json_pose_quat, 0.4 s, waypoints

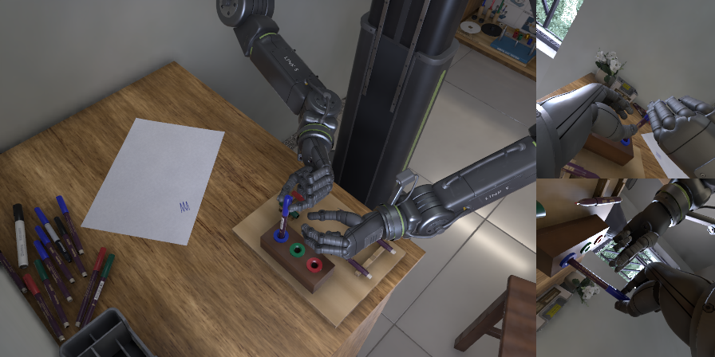R 453 146 151, 100 -3 0, 3 100 0, 4, tips 13 29 105, 13 53 106, 6 37 58, -8 34 51, -18 33 46. L 437 187 110, 40 -91 -13, -92 -40 -4, 17, tips 13 -25 104, 20 -54 105, 5 -54 105, -8 -34 55, -18 -32 50. Base. Camera 788 415 763, -44 -42 -79, -71 71 2
{"right": {"position": [0.453, 0.146, 0.151], "rotation": [0.706, 0.013, 0.708, -0.010], "gripper": 0.004, "thumb": [0.013, 0.029, 0.105], "index": [0.013, 0.053, 0.106], "middle": [0.006, 0.037, 0.058], "ring": [-0.008, 0.034, 0.051], "little": [-0.018, 0.033, 0.046]}, "left": {"position": [0.437, 0.187, 0.110], "rotation": [0.350, 0.621, -0.423, 0.560], "gripper": 0.017, "thumb": [0.013, -0.025, 0.104], "index": [0.020, -0.054, 0.105], "middle": [0.005, -0.054, 0.105], "ring": [-0.008, -0.034, 0.055], "little": [-0.018, -0.032, 0.050]}, "base": [0.000, 0.000, 0.000]}

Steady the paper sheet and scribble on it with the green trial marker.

{"right": {"position": [0.424, 0.118, 0.152], "rotation": [0.609, 0.142, 0.781, -0.008], "gripper": 0.011, "thumb": [0.013, 0.023, 0.105], "index": [0.012, 0.056, 0.105], "middle": [0.006, 0.037, 0.060], "ring": [-0.008, 0.034, 0.053], "little": [-0.018, 0.033, 0.047]}, "left": {"position": [0.400, 0.205, 0.111], "rotation": [0.193, 0.695, -0.514, 0.464], "gripper": 0.016, "middle": [0.005, -0.053, 0.105], "ring": [-0.008, -0.034, 0.056]}}
